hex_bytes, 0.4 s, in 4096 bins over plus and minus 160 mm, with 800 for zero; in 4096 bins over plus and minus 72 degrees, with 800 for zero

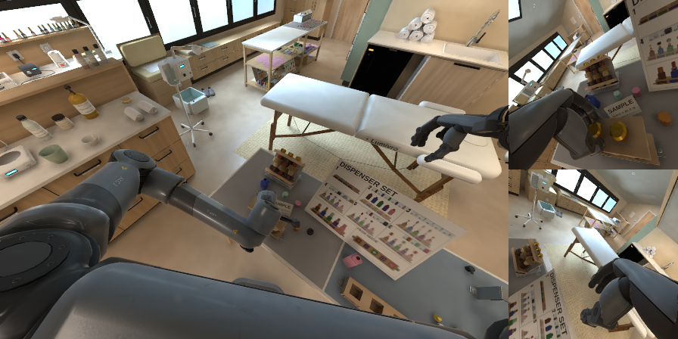R 463 333 323, 0 100 1, 8 0 100, 40, tips 16 19 124, 26 75 124, 6 75 125, -13 40 67. L 57 621 277, 1 100 1, -10 1 -99, 33, tips 17 -22 123, 26 -71 124, 6 -71 124, -13 -40 66. Base. Camera 1649, 0 79 61, 100 0 0

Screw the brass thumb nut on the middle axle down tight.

80080080080080080094B8008008008008008008008008008008008008108048047FF7FF817C228017D98007FE82080080081D800800800800800800800
